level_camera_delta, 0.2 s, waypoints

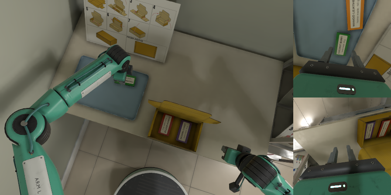R 332 835 -28, -2 96 26, -95 -10 29, 30. L -98 910 310, 1 100 0, 19 -1 98, 63. Base. Camera 1798, 1 98 22, 100 -1 0

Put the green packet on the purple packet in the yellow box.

R500500500 L498517498500500501503 B500500500
